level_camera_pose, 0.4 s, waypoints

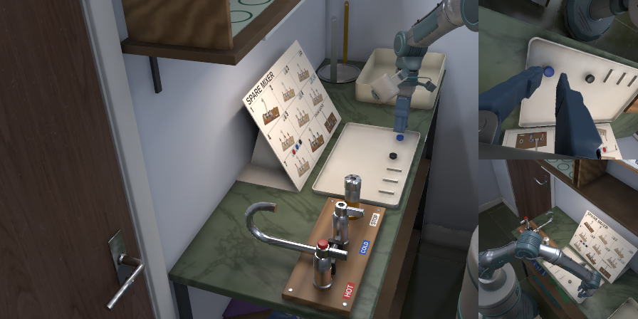R 413 872 1446, -11 97 -23, -39 -26 -88, 28. Base. Camera 924, -4 55 84, 100 8 0
R603718612489597477461474412028 B500500500

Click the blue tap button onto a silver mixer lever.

R604726611
